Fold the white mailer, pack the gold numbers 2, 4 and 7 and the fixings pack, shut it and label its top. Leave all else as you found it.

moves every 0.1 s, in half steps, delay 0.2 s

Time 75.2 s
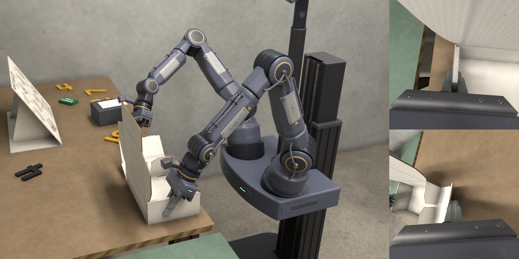C526 R447690614481572434444548568000e502619712 L481702528454587482463500593009e559598565

R510476477
hold
R502500499
hold
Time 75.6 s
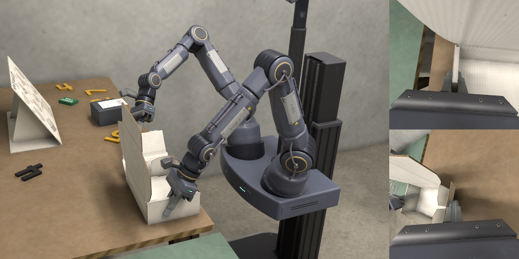C526 R450683608481572434444547568000e504615707 L481702528454587482463500593009e559598564

R504500498500500500540
R505502493497498499540
R508502485495496498540
R509504479495496498540
R510502477495496498540
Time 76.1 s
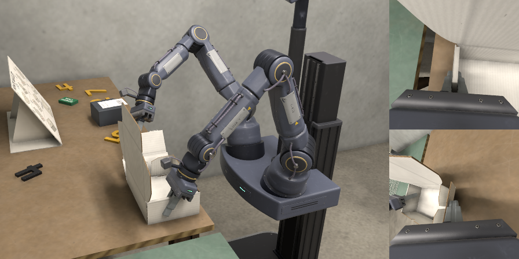C526 R451682607481572433444548568000e504615707 L481702528454587482463500593009e559598565

R511504478494496497540 L501500502500500500500
R510504481492496497540
R509504479492496497529
R511502478493496499500
